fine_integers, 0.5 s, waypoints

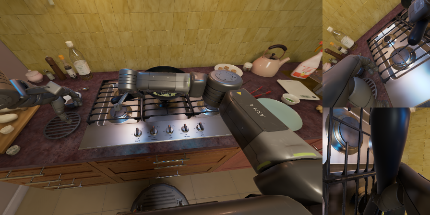R 534 46 133, 27 -53 -81, 73 66 -18, 0, tips 15 41 122, 18 51 123, 3 57 125, -13 66 121, -29 54 108. L 384 294 222, 0 0 -100, -100 0 0, 68, tips 15 -5 125, 24 -88 125, 7 -89 126, -10 -41 66, -22 -39 59. Base. Head -6 48. Camera 74 -5 556, 66 -7 -75, -10 -99 0
53435,4551,13314,9940,24127,-5541,0,1493,4061,12212,1752,5107,12309,313,5716,12548,-1290,6583,12131,-2856,5360,10800,38437,29389,22223,22201,-22221,6,6800,1549,-527,12451,2392,-8780,12539,670,-8874,12561,-991,-4066,6557,-2169,-3942,5928,0,0,0,-1038,8383

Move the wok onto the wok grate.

53366,5252,11893,10130,24571,-5208,0,1540,6688,10995,1985,3686,11616,451,4502,11852,-1209,5602,11736,-2600,5290,10749,38346,29370,22303,22203,-22225,26,6821,1545,-556,12452,2389,-8797,12538,664,-8950,12556,-994,-4144,6566,-2164,-3945,5868,-2,-16,-2,-1039,8380
